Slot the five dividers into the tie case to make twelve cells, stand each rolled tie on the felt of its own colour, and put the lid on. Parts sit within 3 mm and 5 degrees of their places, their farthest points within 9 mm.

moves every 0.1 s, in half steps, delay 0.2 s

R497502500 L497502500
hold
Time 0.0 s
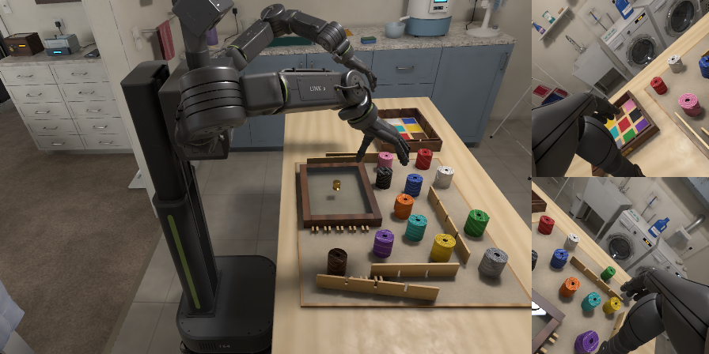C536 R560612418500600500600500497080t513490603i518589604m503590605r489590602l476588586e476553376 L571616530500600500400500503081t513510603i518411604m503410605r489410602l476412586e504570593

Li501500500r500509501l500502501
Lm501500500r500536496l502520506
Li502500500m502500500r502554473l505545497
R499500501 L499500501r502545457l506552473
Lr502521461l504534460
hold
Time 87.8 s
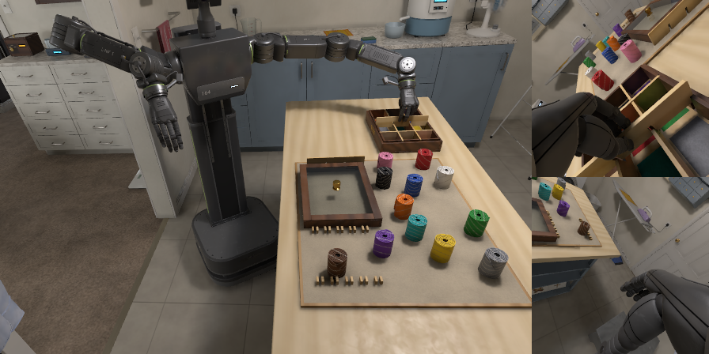C536 R429612456500600500543500410080t513490603i518589604m503590605r489590602l476588586e353553511 L626662560499600496506504600000t514468605i524457604m506457605r492464547l482465543e566604615

L501510501
L501512501
L500512500
L501514501499500501500
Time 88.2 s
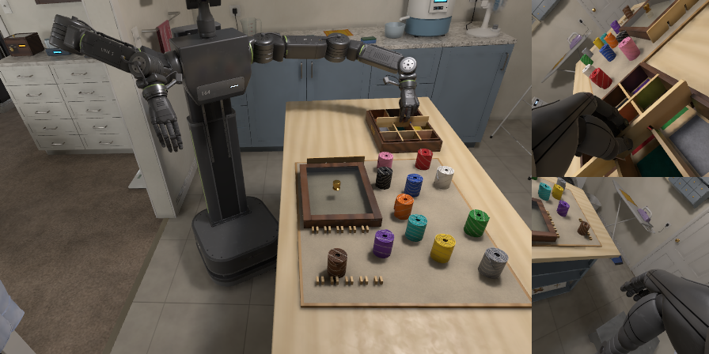C536 R429612456500600500543500410080t513490603i518589604m503590605r489590602l476588586e353553511 L626663560499600498506502600000t513467604i521456605m505456605r492464547l482465543e566604614

L501516501
L501518501
L501520501500500500500
L501502501
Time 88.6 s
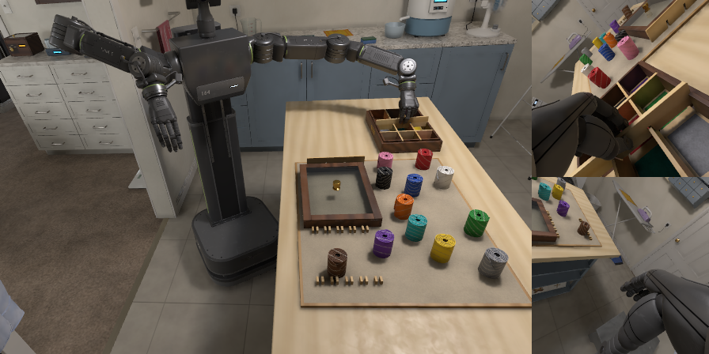C536 R429612456500600500543500410080t513490603i518589604m503590605r489590602l476588586e353553511 L626664560498600498506502600000t514467604i521456605m505456605r492464547l482465543e566605613

hold
hold
hold
hold
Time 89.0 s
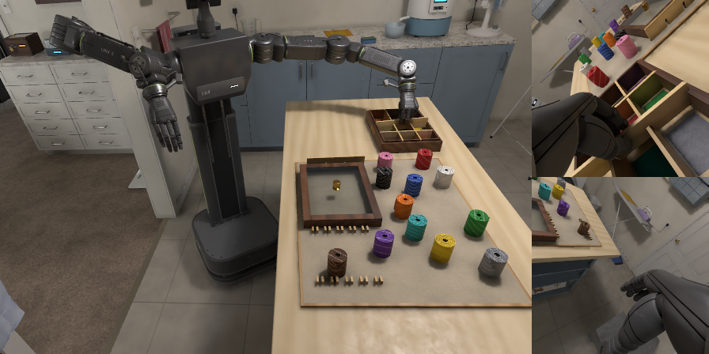C536 R429612456500600500543500410080t513490603i518589604m503590605r489590602l476588586e353553511 L626665560498600498506502600000t514467604i521456605m505456605r492464547l482465543e566605613

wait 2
L499498501501500501500
L497500500t504470484m499515492
L497502500
L497506500
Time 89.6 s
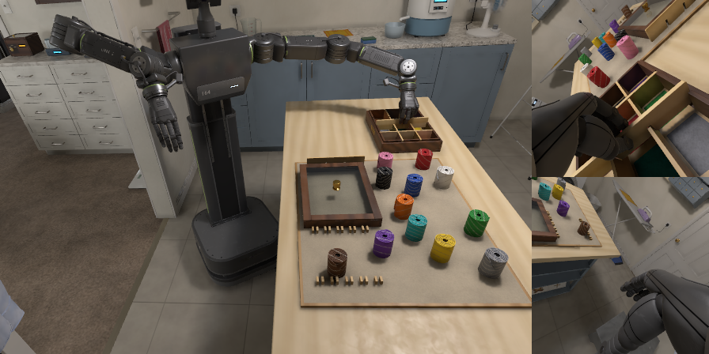C536 R429612456500600500543500410080t513490603i518589604m503590605r489590602l476588586e353553511 L626664560498600498506502600000t514467604i521456605m505456605r492464547l482465543e566605613

L497510500500498503500
L499512501
L499514501
L499514501
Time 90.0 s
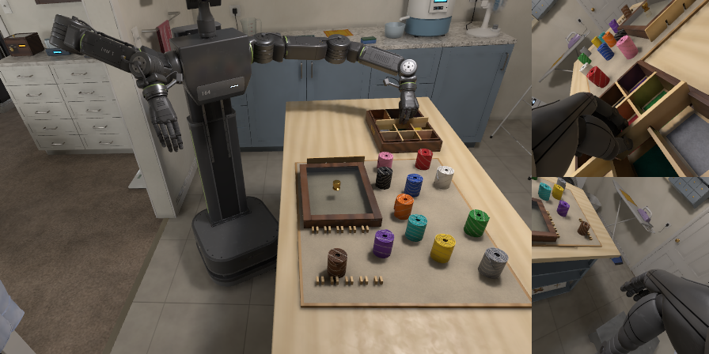C536 R429612456500600500543500410080t513490603i518589604m503590605r489590602l476588586e353553511 L626665560497600499506502600000t513468605i521456604m506456605r492464547l482465543e566605613

L499516501
L499518501
L497520500
L499520501
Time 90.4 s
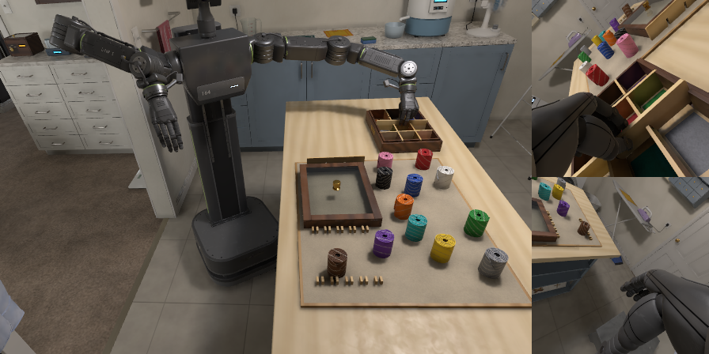C536 R429612456500600500543500410080t513490603i518589604m503590605r489590602l476588586e353553511 L626666560496600498505502600000t513468604i521456604m506456606r492464547l482465543e566606611

L499520501
L499518501
hold
hold
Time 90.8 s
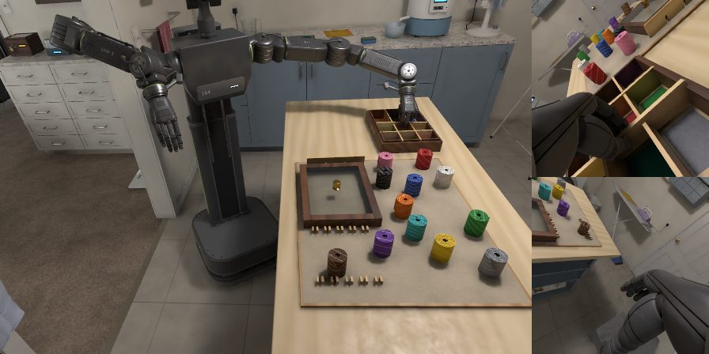C536 R429612456500600500543500410080t513490603i518589604m503590605r489590602l476588586e353553511 L626669560496600499505502600000t513468604i521456604m506456606r492464547l482465543e566607610

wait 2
L499506501t502484494i497508497m499508496
L499504501t500501500i500501500m500501500
Li500499500m500499500
L499502501t500501500i501498500m500498500
L499488501t500501500i500498500m500498500
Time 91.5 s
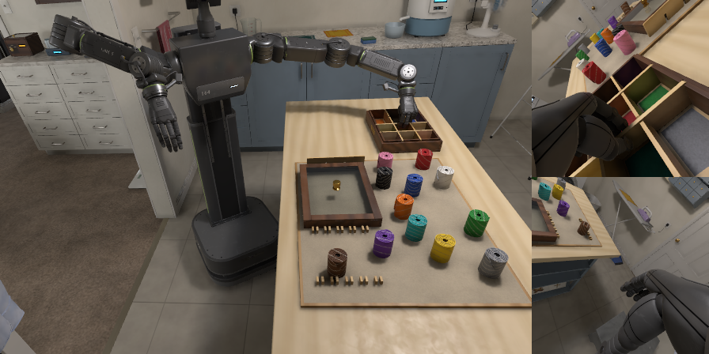C536 R429612456500600500543500410080t513490603i518589604m503590605r489590602l476588586e353553511 L626669560496600499505502600001t513470605i520455605m506456606r492464547l482465543e566608610

L496470498t500502500i500497500m500497500
L486442491t500506499i500493500m500492499r500500502l500500502
L472424482i500494500r500501503l500501503
L446418463t500503500r500502506l500501505
